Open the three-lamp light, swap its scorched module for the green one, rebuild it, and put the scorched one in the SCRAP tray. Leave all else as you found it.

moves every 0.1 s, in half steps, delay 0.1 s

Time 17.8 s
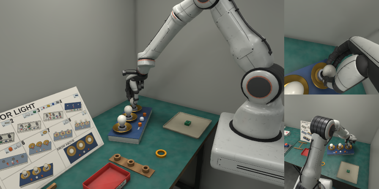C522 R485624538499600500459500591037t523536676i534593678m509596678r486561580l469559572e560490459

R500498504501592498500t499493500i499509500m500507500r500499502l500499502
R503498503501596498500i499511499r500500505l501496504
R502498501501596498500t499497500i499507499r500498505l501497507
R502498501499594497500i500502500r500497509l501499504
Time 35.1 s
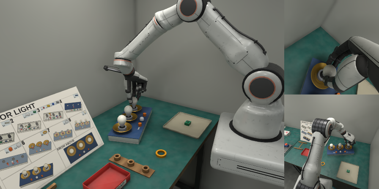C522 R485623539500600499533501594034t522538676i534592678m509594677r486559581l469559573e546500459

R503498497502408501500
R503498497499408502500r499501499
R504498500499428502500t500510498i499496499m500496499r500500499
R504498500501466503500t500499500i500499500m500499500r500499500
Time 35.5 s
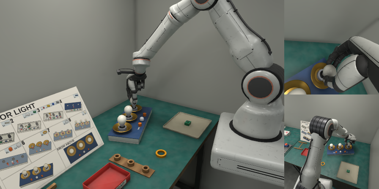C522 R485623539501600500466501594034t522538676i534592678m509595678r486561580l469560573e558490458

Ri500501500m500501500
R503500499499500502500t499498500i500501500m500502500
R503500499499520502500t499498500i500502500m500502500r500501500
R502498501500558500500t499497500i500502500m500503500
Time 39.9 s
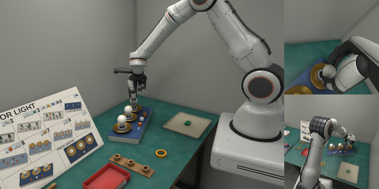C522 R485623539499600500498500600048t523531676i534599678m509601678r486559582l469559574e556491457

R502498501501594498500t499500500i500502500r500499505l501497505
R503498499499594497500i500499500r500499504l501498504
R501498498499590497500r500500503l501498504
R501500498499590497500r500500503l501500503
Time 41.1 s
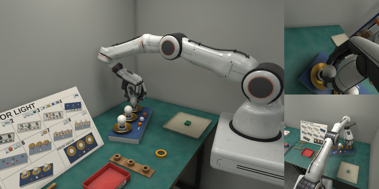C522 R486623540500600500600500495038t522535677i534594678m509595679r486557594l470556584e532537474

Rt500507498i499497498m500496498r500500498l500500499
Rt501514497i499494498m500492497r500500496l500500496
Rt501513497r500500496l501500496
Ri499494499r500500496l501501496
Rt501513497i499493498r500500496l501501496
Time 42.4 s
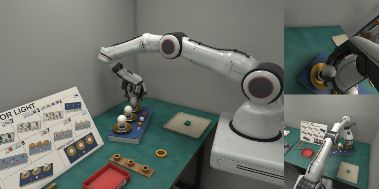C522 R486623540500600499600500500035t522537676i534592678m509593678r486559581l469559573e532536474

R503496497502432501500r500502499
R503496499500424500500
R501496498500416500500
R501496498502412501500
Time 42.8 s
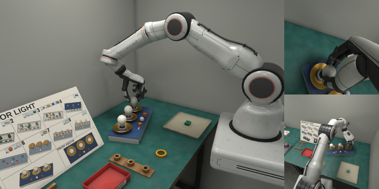C522 R485623540500600499585500552035t523537676i534592678m509593677r486561580l469559572e536517466

R503496499502410501500
R503496499502408501500
R503498497502408501500
R502498496502406501500
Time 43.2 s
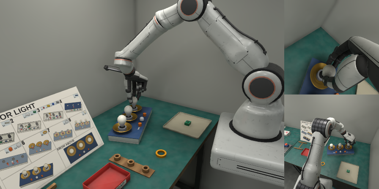C522 R485623539501600499532500595034t523537676i534592678m509593677r486561580l469559572e547499459

R502498496501406503500
R504498495499406502500t499517496m500493498
R504498495499432502500t500508498i499496499m500496499
R503498497501472503500t500499500i500499500m500499500
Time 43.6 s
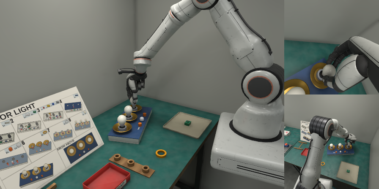C522 R485623539501600500464500593034t523538676i534593678m509594678r486561580l469559572e558490458

Rt500498500i500500499m500500499
R503500499499500502500t500497500i500501499m500501499
R503500499497524501500t500497500i500501500m500501500
R502498501500562500500t500496500i500502500m500502500
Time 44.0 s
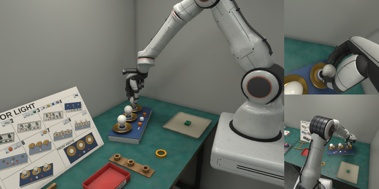C522 R485623539500600500460500592039t523535676i535595677m509596677r486561580l469559572e561489458

R500498500501586498500t500494500i499508500m500508500r500498506l500499502
R499498502501594498500t499496500i499508500m500507500r500498505l501497508
R501498503501596498500i499505500m500504500r500496506l500498506
R502498501501594498500r500498507l501497505
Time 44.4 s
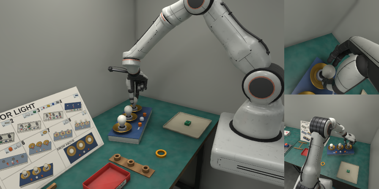C522 R485622539499600500523501597052t522530676i534603678m509603678r486559585l469557577e552494457

R503500499501594498500r500499506l501498504
R503500499499594497500r500501505
R501500498498590499500r500500503l501500503
R503500499498586499500t499504500i500497500m500496500r500500503l500501503
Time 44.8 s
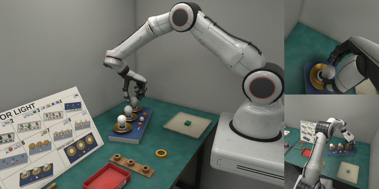C522 R485622539499600500581500559053t522529676i534603678m509603678r486557592l470555582e540508462

R503502499498578499500i500496500m500495500
R503502499498574499500t500504500m500495500
R503500499498562499500t500504500i500496500m500495500
R504500500498534499500m500495500
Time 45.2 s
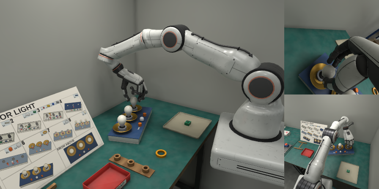C522 R486622539500600501600500505044t521534676i534599678m509598678r486557594l469555585e533529471

R503500499497512501500t500499500i500496500m500495500
Ri500497500m500495500
R503500499500500500500i500496500m500495500
Ri500496500m500501500
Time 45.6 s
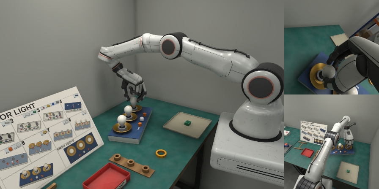C522 R486623539500600500600500495039t521533676i534594678m509592678r486557594l469555585e532536474

hold
R502498501500492500500t500501500i500501500m500499499
R502498501500466500500t501508499i499498500m500494499r500500498l501500498
R501498498502442501500t501514498i499495499m500492498r500500496l501501496
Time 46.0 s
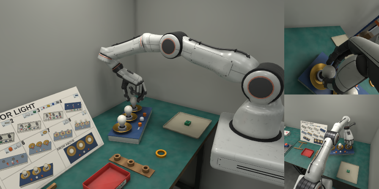C522 R486623540501600500600499501039t521533676i534593678m509593678r486557594l469555585e532535474

R500496496502432501500t501517496i499493498m500491497r500500496
R501496498500424500500t500517496i499493498m500491497r500500496l501501496
R501496498500414500500t500518496i499493498m500490497r500500496l501501497
R501496498502410501500r500500496l501501497
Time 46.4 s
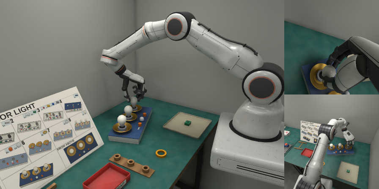C522 R486623540501600499585500553035t522535676i533592678m509592678r486557589l470557580e536517466

R501496498502408501500t499517496r500501496l500501497
R502496496501406503500r499501496l500500497
R502498496501406503500r499501496l500501497
R502498494501408503500
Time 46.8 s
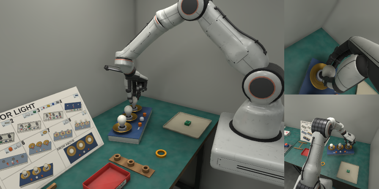C522 R485622539501600500530500595035t522536676i533592678m509592678r486558584l470558576e547499459

R502498494499406502500m499490496r500501497l500501497
R502498494499408502500t499515496m499491496
R504498495501436503500t499506498i500497499m500496498r500501500l500500499
R504498495t500499500i500499500m501500500r500500502l500500502
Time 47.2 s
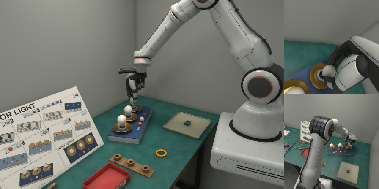C522 R485622539501600500463500593035t522537676i533593678m508592678r486558581l469559573e559490458

R503498497499496502500t500498500i500501500m501500500
Rt500497501m500501500r500499501
R503500497499528502500t500497501i499501500
R503500499500566500500t500495500i499503499m500502499
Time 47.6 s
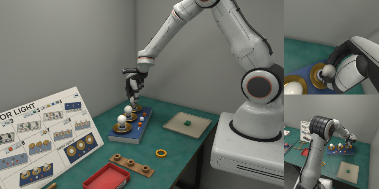C522 R485622539500600500460500592040t522534676i534595678m509595679r486558583l469559575e561489458

R502500501500590500500t500494500i499508500m500509499r500499503l501498504
R499500502501594498500t500497500i500508500m500510499l500499504
R501498503499594497500i501505500m500506500r499501506l500500504
R503498499499594497500i501501500m500501500r500500506l501498506
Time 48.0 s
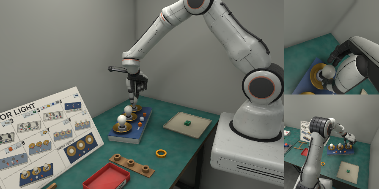C522 R485622539499600500525500597054t522529677i533603678m509604678r486557586l469558578e552494457

R503500499499594497500m500498500r500500506l501498504
R503500499499592497500t499501500r500500503l501498504
R503502499499592497500r500500502
R503500497499586497500t500505500i500495500m500496500r500500502
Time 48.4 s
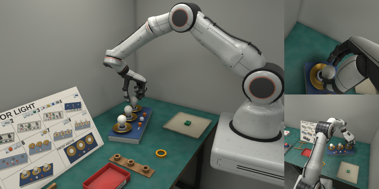C522 R485622539500600500581500558052t521530677i534603678m509603678r486557592l470555584e540509462

R503502497498578499500t500505500m500496500
R503500499500572500500t500505500i500495500m500496500
R503500499498560499500t500504500i500495500m500496500
R503502499497532501500t500499500i500495500m500496500
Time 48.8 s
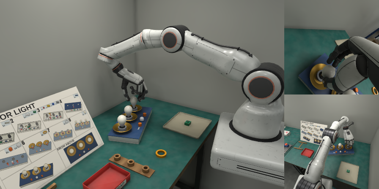C522 R486622539501600501600499504042t521535677i534598678m509599678r486557594l470555585e533529471

Ri500495500m500496500
R503500497500502500500i500495500m500496500
R503498499i499500500m500496500
Rm500496500
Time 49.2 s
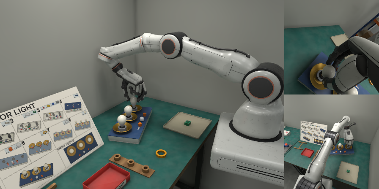C522 R486622539500600500600500495039t521533677i534592678m509593678r486557594l470555585e532536474

Rt500503500i500498500m501500500
R503498499500490500500t501509499i500495499m500498499r500500498l500501498
R501498498500464500500t501511498i500494499m500497498r500500496l501501496
R501498498500440500500t501511498m499495499r500500496
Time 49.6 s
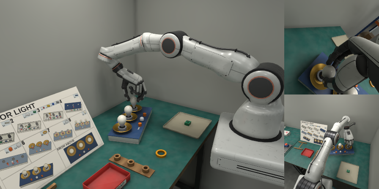C522 R486622540501600500600499502037t521534677i534592678m509593678r486557593l470556583e533535473

R501498498500432500500t501512497i499494498m500495498r500500496l501501496
R501498498500422500500t500514497i499493498m500494498r500500496l501501497
R501498498502414501500t500516496i498492498m500493497r500500496l501501497
R502498496501410503500t500518496i498491498m500492497r500501496l500501497
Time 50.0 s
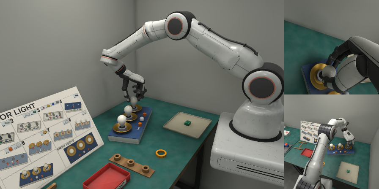C522 R485622540501600499584500555035t522535676i534592678m509592677r486557587l470557578e536516466

R502498496502408501500r500501496l500500497
R502498496502408501500r500501496l500501497
R502498496499410502500r499501496l500501497
R503498497499408502500
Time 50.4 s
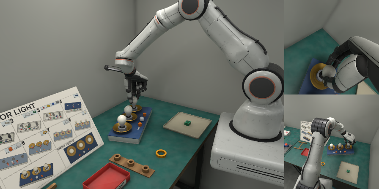C522 R485622539501600500529500596035t522536676i533592678m509592677r486558582l470558574e547498458

R504498495501406503500r499502498l500501498
R505498493501408503500
R504496495499440502500
R503494497499476502500r500502499
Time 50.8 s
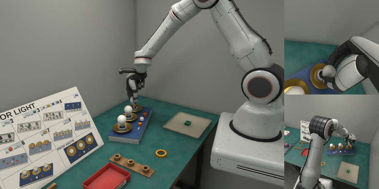C522 R485622539501600500462500593035t522536676i534592678m509592677r486560580l469559572e559489458

R503492499
R503490499
R503492499
hold
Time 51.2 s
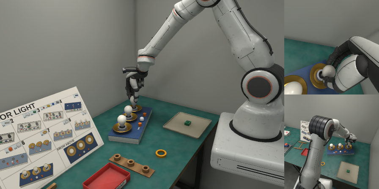C522 R485621538500600500458500591035t521536676i534592678m509592677r486561579l469559572e561488458

hold
R501488498
R502474496500502500500
R504456484500508500500
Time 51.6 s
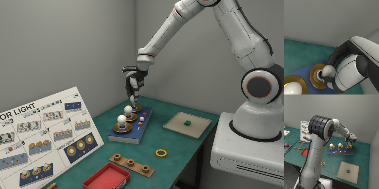C522 R485619538500600500458500591035t521536676i533592678m509592677r486561579l469559572e562488457

R509450467500516500500
R512454440500524500500
R515466417498530499500
R519480402499536497500
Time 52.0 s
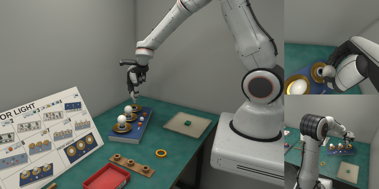C522 R487609529499600500472500596035t521536676i533592678m509592677r486561579l469559572e566482450

R521490398499540497500
R518498399499542497500
R514500398499544497500
R510502396499546497500
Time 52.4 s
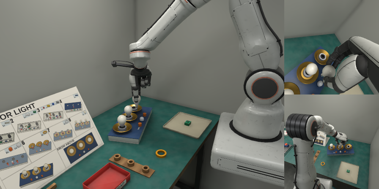C522 R490607507499600501502499600035t521536676i533592678m509592677r486561579l469559572e568478439

R506500396496548498500
R498500395496548498500
R492500395496548498500
R486502397496548498500
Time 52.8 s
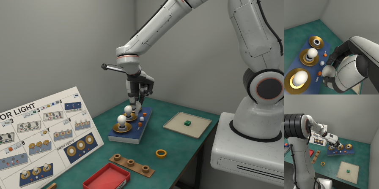C522 R491607484499600502538499593035t521536676i533592678m509592677r486561579l469559572e564479432

R480502401496548498500
R474500401494548498500
R468500400494546498500
R465504401496544498500
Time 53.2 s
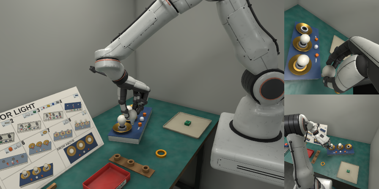C522 R485607463500600501568499573035t521536676i533592678m509592677r486561579l469559572e554484427

R465510406498542499500
R467520413497538501500
R469530422496532500500
R477538441496526500500
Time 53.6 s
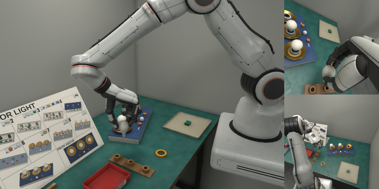C522 R478610443500600502587499549035t521536676i533592678m509592677r486561579l469559572e542492422

R485542459497520501500
R493538480497512501500
R499532491497508503500
R501518498
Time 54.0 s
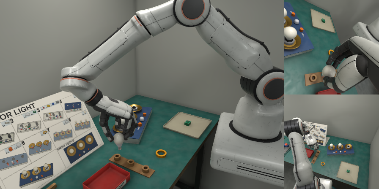C522 R475619435501600501593499537035t521536676i533592678m509592677r486561579l469559572e534501419

R502504501
hold
hold
hold
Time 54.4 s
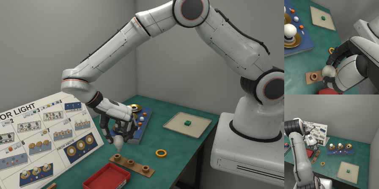C522 R474621434500600500593500536035t521536676i533592678m509592677r486561579l469559572e533501420

hold
R503498503
hold
R503498503
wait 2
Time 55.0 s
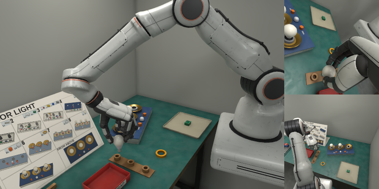C522 R474621435500600500593500536035t521536676i533592678m509592677r486561579l469559572e533501420

hold
R496508509
R489516515500500504500
R489524515
R494528510500500504500
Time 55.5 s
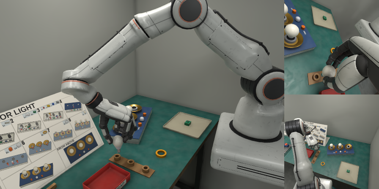C522 R473623436499600500593501536035t521536676i533592678m509592677r486561579l469559572e532502421

R497530507
R500526504
R504522502
R504518502t500517496i499490497m500493498
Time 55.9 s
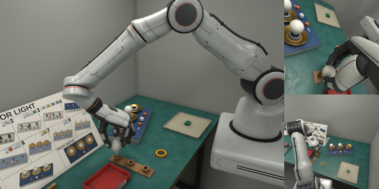C522 R472629438497600500593503536035t521536676i533592678m509592677r486561579l469559572e530505421

R503508499
R502502501
R502498501
hold
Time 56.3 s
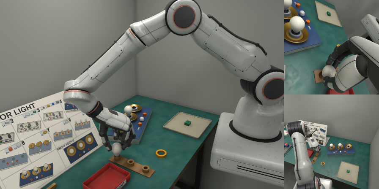C522 R472632438497600500593503536034t520536676i534591678m509592678r486561579l469559572e529507421

Rt501513497i499493498m500494498
R502498501500502500500t500504499i499498499m500498499
Rt500499500i500501500m500501500
Rt500499500i500501500
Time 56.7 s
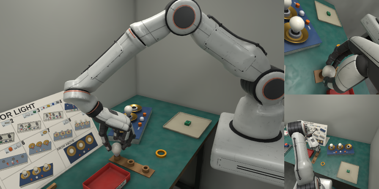C522 R471632438497600500594503535036t520535676i534592678m509593678r486561579l469559572e529507421

R504498502t500499500i500502500m500502500
Rt500498500i500502500m500503500
Rt500495500i500507500m500508500r500499502l500499502
Rt501493500i500510500m500509500
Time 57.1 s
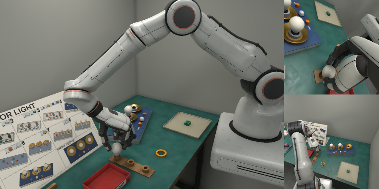C522 R472632438497600500594503535041t520533676i534595678m509596678r486561579l469559572e529507421

Rt501496500r500497508l501497507
Rt501499500r500498506l501498504
Rr500496506l501498508
Rr500498505
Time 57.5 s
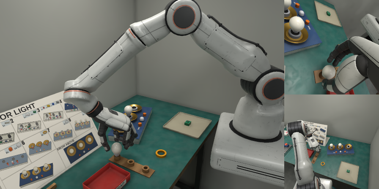C522 R472632438497600500594503535055t521528676i534604678m509604678r486558587l469556578e529507421

Rl501499505
Rr500500503
R502484501i499500500r500501502
R502458501r500501502l500500501
